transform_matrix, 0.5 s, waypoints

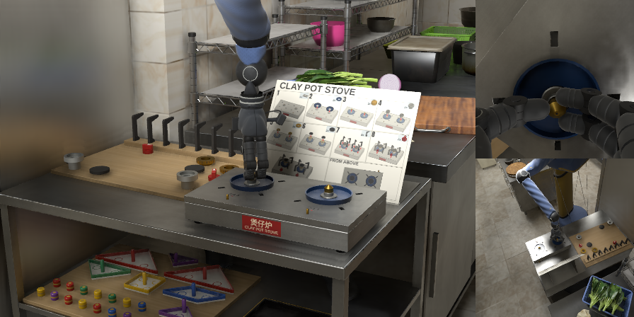R 410 -873 873, -1 1 -100, -98 -21 0, 8, tips 0 -17 158, 15 10 160, -15 15 160. Base. Camera -1323 -909 1450, 96 4 -29, 4 -100 -2
matrix: 0.208 -0.978 -0.006 0.410 -0.978 -0.208 0.006 -0.873 -0.007 0.005 -1.000 0.873; gripper: 0.008; thumb: 0.000 -0.017 0.158; index: 0.015 0.010 0.160; middle: -0.015 0.015 0.160
base: 0.000 0.000 0.000

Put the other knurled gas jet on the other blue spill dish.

matrix: -0.691 -0.722 -0.002 0.409 -0.722 0.691 0.006 -0.874 -0.003 0.006 -1.000 0.873; gripper: 0.000; thumb: 0.000 -0.010 0.155; index: 0.015 0.007 0.158; middle: -0.015 0.006 0.155
